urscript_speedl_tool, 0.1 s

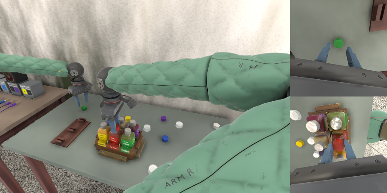R -115 419 471, 0 100 0, -18 0 -98, 31. L -374 504 780, 0 100 0, -62 0 -79, 46. Camera 556, 1 50 86, 100 -2 0

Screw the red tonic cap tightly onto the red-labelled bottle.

speedl(in_tool([0.000, 0.000, 0.000, 0.00, 0.00, 0.00]), a=5) # right
rq_move(196) # right
speedl(in_tool([0.000, 0.000, 0.000, 0.00, 0.00, 0.00]), a=5) # left
rq_move(148) # left
